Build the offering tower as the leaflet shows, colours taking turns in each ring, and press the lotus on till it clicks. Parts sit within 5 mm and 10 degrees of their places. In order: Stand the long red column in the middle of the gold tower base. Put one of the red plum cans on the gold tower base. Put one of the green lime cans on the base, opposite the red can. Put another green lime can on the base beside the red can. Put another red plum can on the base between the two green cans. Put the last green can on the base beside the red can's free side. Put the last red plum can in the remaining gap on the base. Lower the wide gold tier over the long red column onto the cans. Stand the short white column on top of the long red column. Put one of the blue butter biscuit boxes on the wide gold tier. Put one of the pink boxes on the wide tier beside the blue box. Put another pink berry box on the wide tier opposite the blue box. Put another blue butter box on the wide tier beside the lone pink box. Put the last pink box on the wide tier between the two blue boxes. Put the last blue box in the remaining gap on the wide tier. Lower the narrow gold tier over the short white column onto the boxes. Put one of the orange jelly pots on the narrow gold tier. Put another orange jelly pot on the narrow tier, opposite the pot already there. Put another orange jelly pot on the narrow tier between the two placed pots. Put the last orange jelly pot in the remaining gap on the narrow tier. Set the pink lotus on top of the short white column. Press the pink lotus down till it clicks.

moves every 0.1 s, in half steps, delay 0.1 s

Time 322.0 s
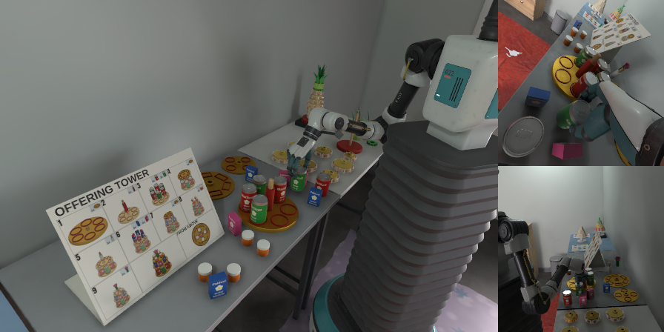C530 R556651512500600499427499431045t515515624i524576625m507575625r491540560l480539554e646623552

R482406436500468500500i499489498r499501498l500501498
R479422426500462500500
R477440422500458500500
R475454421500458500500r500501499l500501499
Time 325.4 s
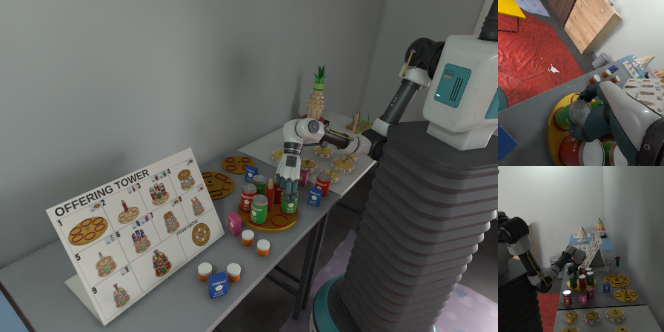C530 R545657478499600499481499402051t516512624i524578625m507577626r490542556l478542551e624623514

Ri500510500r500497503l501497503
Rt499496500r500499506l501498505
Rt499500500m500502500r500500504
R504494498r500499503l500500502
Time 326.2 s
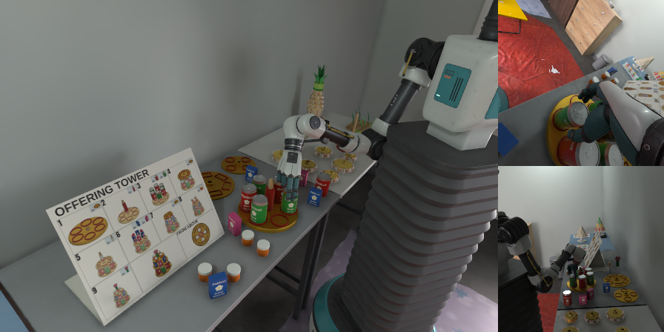C530 R546651480499600499484499401067t515505624i524588625m507588626r490540564l478539558e624623516

R563458554500474500500
R578478568502466498500r500500501
R583496574502464498500
R585508574500462498500
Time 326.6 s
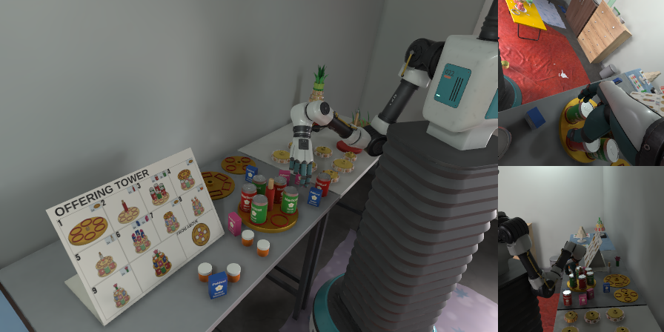C530 R559645492499600500503500400067t515505624i524588625m507588626r490540566l478539560e628624531

R587514575500462498500
R587516575500462498500
R584518570500464498500
R569516559500470498500
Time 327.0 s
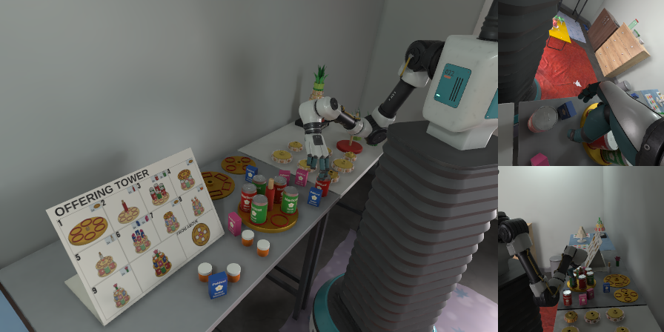C530 R575647506500600500527500404067t515505624i524588625m507588626r490540566l478539560e636620555

R550512541500478498500
R530506523500488500500
hold
hold
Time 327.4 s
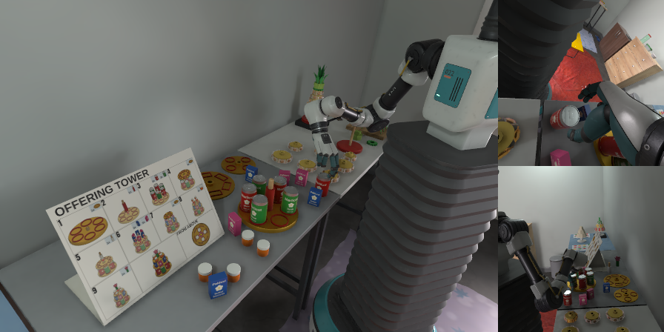C530 R581649512500600500537500407067t515505624i524588625m507588626r490540566l478539560e640615566

hold
R500530498
R500554498
R502566496
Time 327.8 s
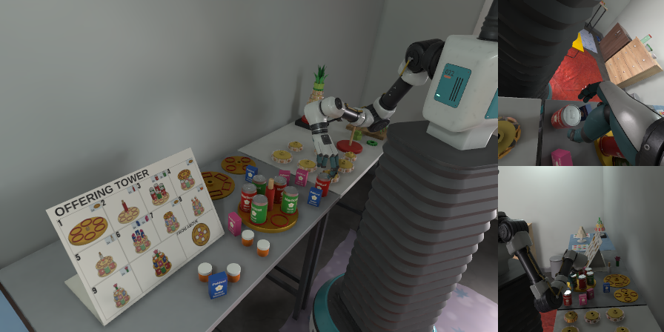C530 R581651512500600500537500407067t515505624i524588625m507588626r490540566l478539560e640616566

R502556496
R504536496
R504518498
hold
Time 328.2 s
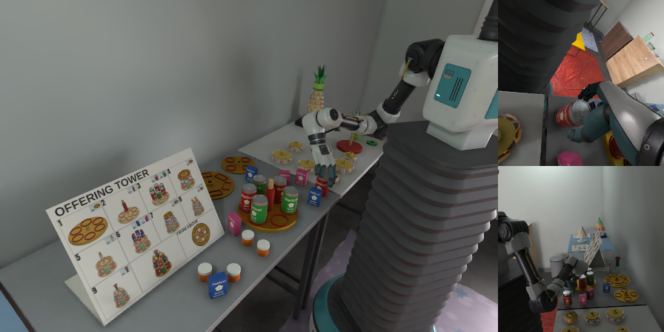C530 R581661512500600500537500407067t515505624i524588625m507588626r490540566l478539560e644620559

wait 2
Rt500505500i500495500m500495500
hold
Ri500495500m500495500
Rt500504500i500495500m500494500
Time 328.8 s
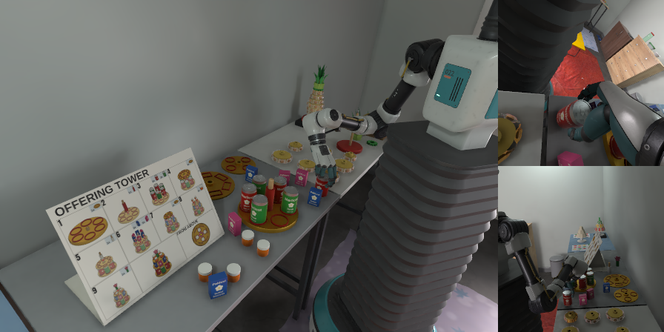C530 R581661512500600500537500407059t515509624i524584625m507584626r490540566l478539560e644620559

Rt500504500i500495500
Rt500504500i500495500m500494500
Rt500504500i500495500m500494500
Rt500504500i500495500m500497500
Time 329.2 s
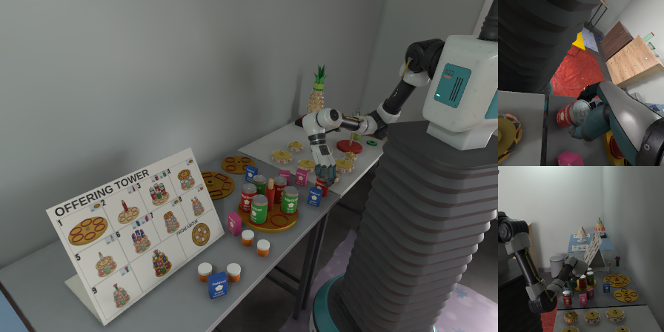C530 R581661512500600500537500407049t515513624i524578626m507578626r490540566l478539560e644620559

Ri500498500m500498499
Rt501512498i499496499m499495498r500501498l501500498
Rt501520497i499492498m499491497r500500497
Rt501520496i499491498m500490497l501500497
R502492498t501521496i499489498m500489497r500500497
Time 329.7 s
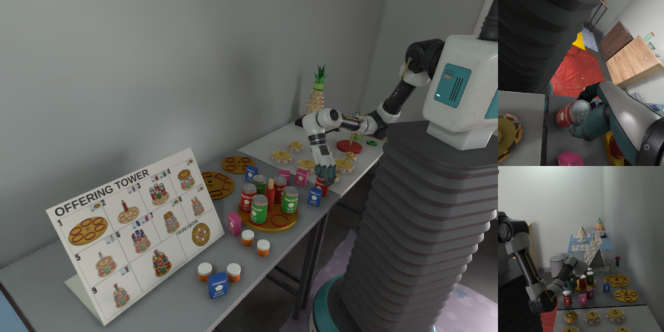C530 R581661512500600500537500407046t515515624i524576625m506576625r490540563l479539558e644620559

R502476496r500500497l501500498
R500452496r500500497l500500498
R500426496r500500497l500500498
R492416501
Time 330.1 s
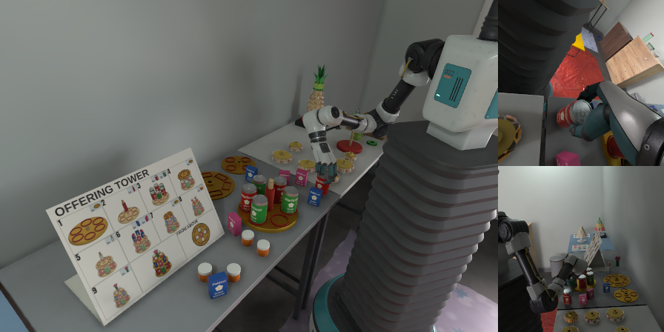C530 R581655512500600500537500407045t515515624i524576625m506576625r491540560l479539555e641617563

R479426508500502500500r499501498l500501498
R452444518500504500500
R423458527500504500500
R400466533500506500500r500501499l500501498
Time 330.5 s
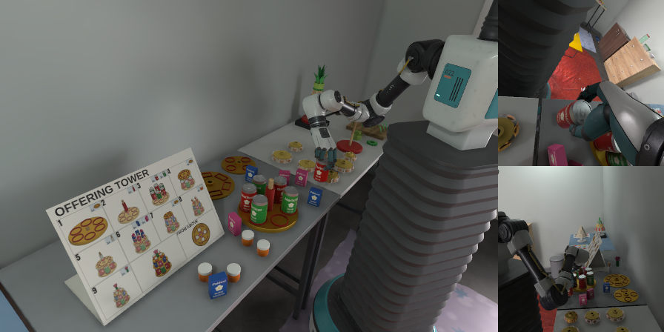C530 R575642514500600500536500407045t515515624i524576625m506576625r490540558l479540553e630610571

R390472534500506500500
R389474532500508500500
R387474525500508500500r500501499l500501499
R388474518500508502500
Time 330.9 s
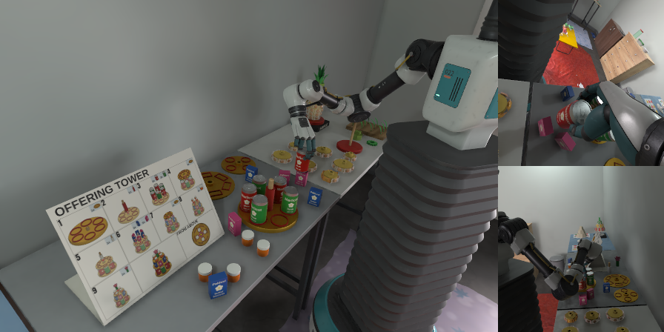C530 R554636521500600500532500405045t515515624i524576625m506576625r490541557l478541551e615607566

R385472507500508502500
R390468490502510502500
R399464468502512500500
R419460442502512502500
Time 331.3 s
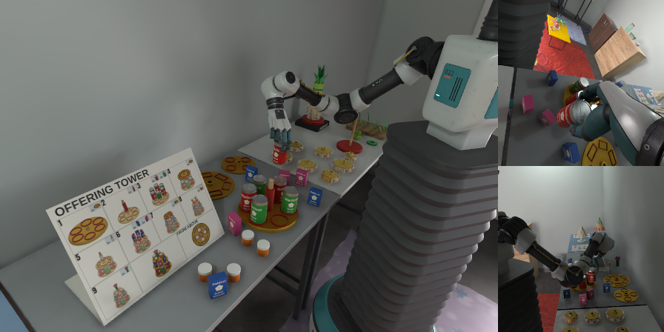C530 R535632522500600499527499404045t515515624i524576625m506576625r490542556l478542551e601604555

R441460418502512502500
R469462399502512502500
R493466385502512502500
R511468381500510502500
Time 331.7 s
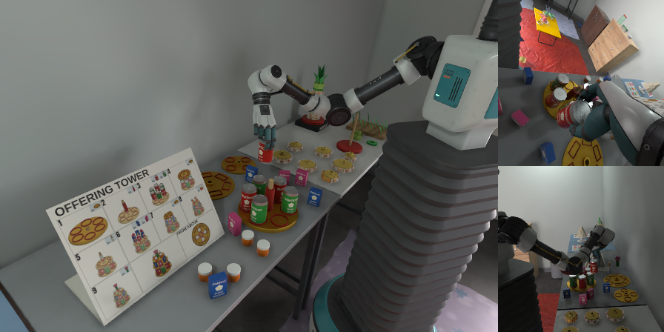C530 R522624506500600500518500402045t515515624i524576625m506576625r490542556l478542551e590601533

R525472382500510500500
R535476383500508500500
R543484386500508500500
R547494386500506502500
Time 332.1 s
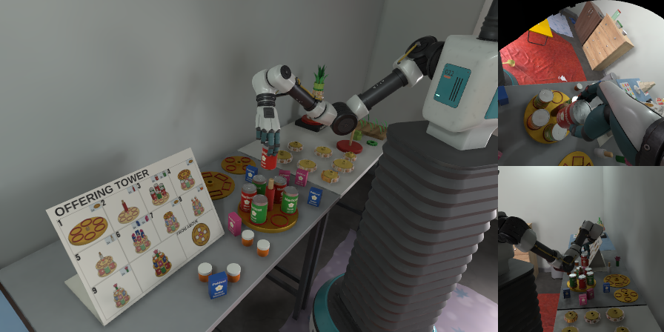C530 R526619484500600500512500401045t515515624i524576625m506576625r490542556l478542551e593604515

R548508394500506500500
R545528410500504500500
R534548435500504500500
R520572462
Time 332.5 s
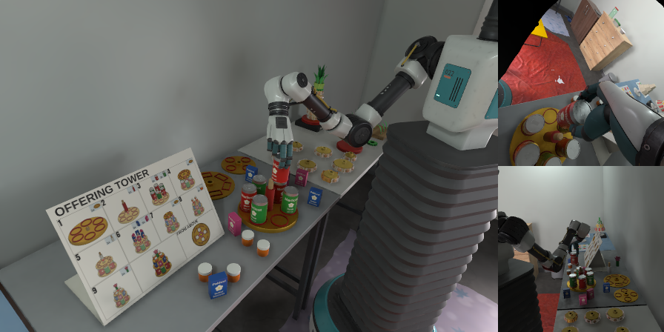C530 R534621466500600500508500400045t515515624i524576625m506576625r490542556l478542551e601607500

R510596483
R505612494
R504618498
R504602500
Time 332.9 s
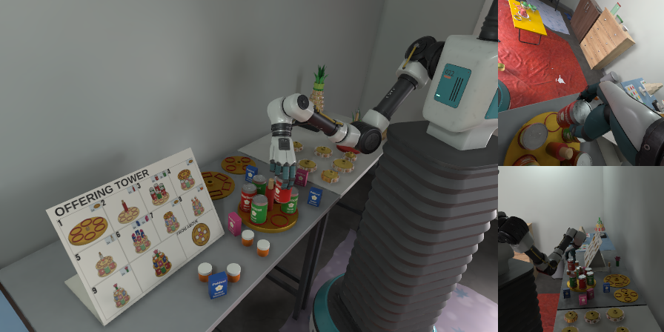C530 R536639463500600500508500400045t515515624i524576625m506576625r490542556l478542551e607611500

R504576500
R502544500
R502518498
hold
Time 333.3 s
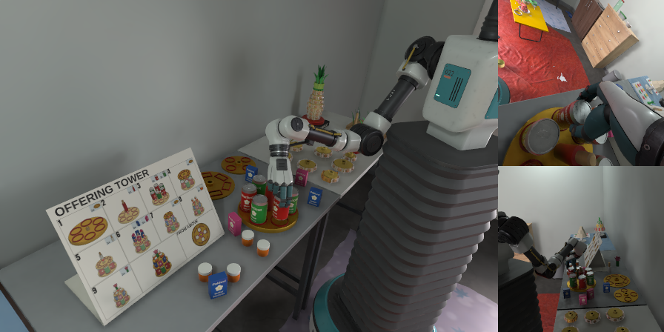C530 R536652463500600500508500400045t515515624i524576625m506576625r490542556l478542551e608612501

hold
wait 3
R504498500
hold
hold
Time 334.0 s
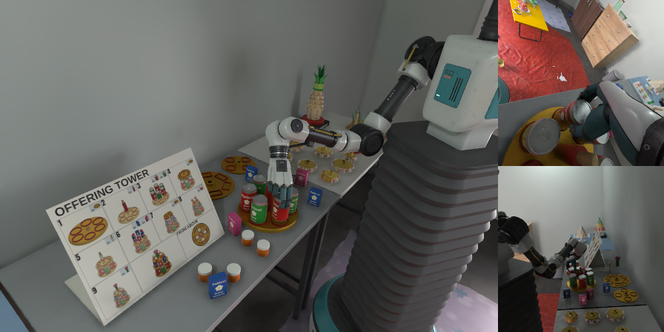C530 R536652463500600500508500400045t515515624i524576625m506576625r490542556l478542551e609613501

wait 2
R502504498
R504506498
R504510498
R504510498
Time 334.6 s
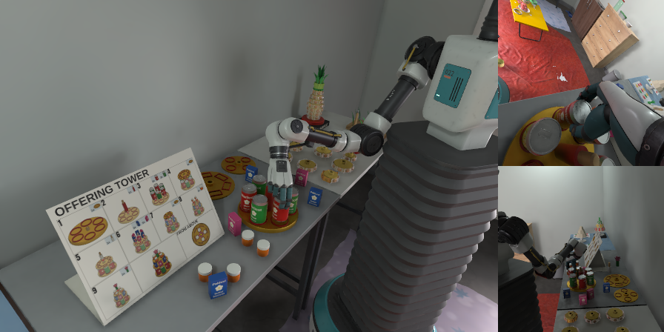C530 R536653463500600500507500400045t515515624i524576625m506576625r490542556l478542551e609613501

R502510498
R502510500
R502512500
R502512498
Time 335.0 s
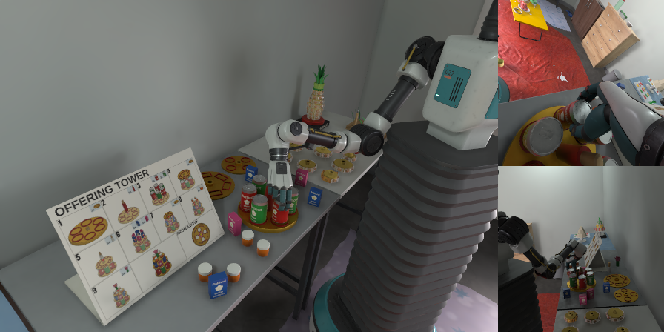C530 R536655463500600500507500400045t515515624i524576625m506576625r490542556l478542551e609613502

R504510498
R504508498
R504506498
R502504498
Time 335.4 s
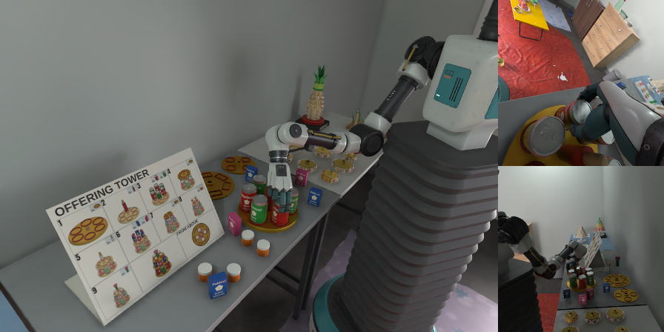C530 R536657463500600500508500400045t515516624i524576625m506576625r490542556l478542551e609613502

hold
Rt500521496i498488498m501490498r500501499
hold
Rt500510499i499494499m500495499
Rt501500500i501500500m499500500r500499501
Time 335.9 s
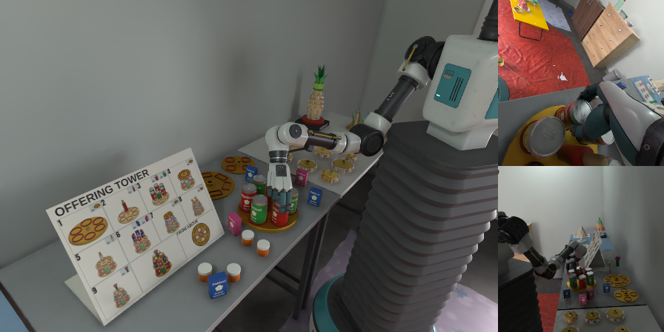C530 R536657463500600500508500400046t514515624i524576625m507576625r490543555l478542550e609613502

Rt501498500i500502500m499502500
Rt501496500i500504500m500504500
Rt500494500i499508500m500508500r500499502l500499501
Rl501498505
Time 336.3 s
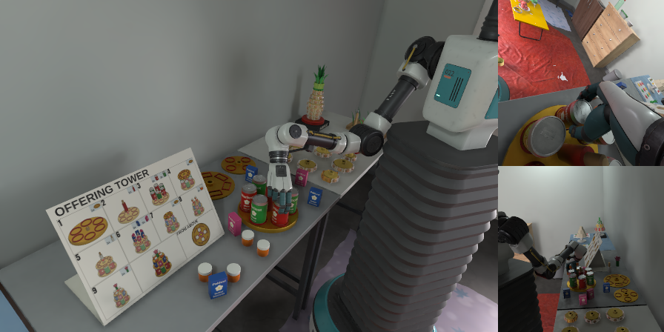C530 R536657463500600500507500400055t515511624i524581625m506581626r490541557l478542551e609613502

Rt500498500i500504500m500504500r500499506l500499504
Rr500499504l500500504
R502492498l501499504
R502478498r500500502
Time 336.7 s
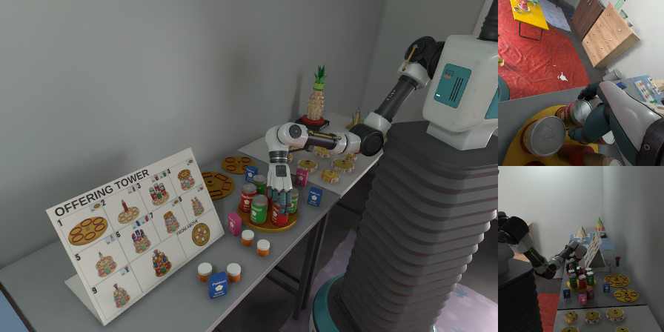C530 R536657463500600500508500400061t515509624i524585625m506585625r490540562l478540556e609613502

R500452504l501499503
R498426516500506502500r500500502
R493414535500514502500r500500502
R489418557500524500500r500500502
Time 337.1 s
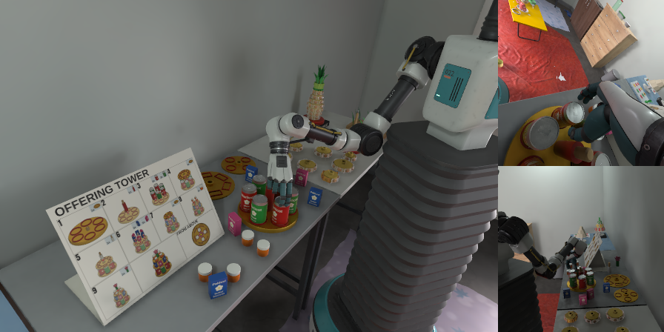C530 R535645466499600500504500400061t515509624i524585625m506585625r491540564l479539559e608613503

R483436577500532498500
R479458590500536498500
R479478598500540500500
R476492600500540500500
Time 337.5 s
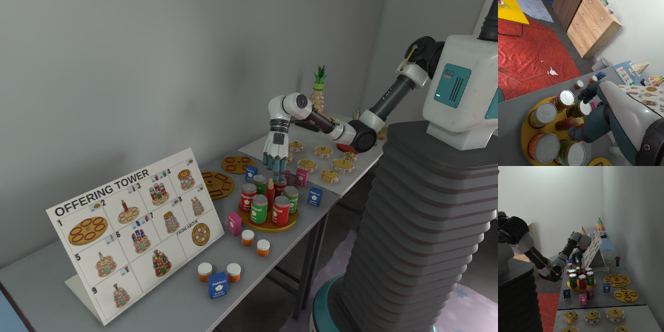C530 R532636480500600500485500401061t515509624i524585625m506585625r491540566l479539559e607614512

R479502598500540500500
R477508598500540500500
R476512600500542500500
R476514600502542500500
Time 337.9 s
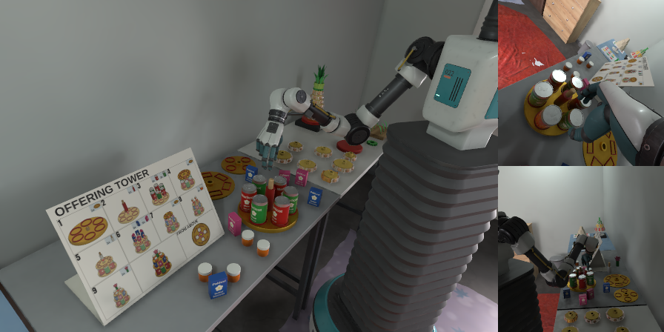C530 R527636498500600500460500409061t515509624i524585625m506585625r491540566l479539559e608616531

R477514598502540500500
R479512594500538500500
R482512581500534500500
R488508561500526500500
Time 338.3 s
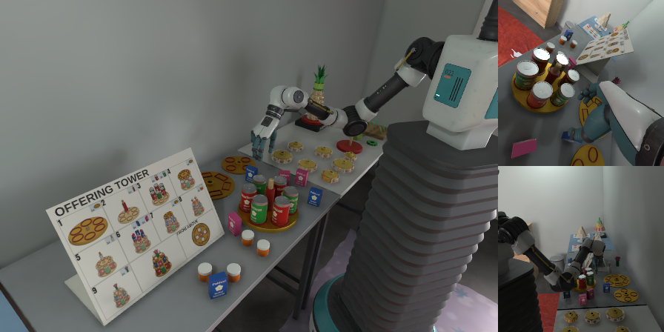C530 R522638519500600500435500424061t515509624i524585625m506585625r491540566l479539559e611613551

R493506533502514502500
R499502514
hold
R504500498500500500500
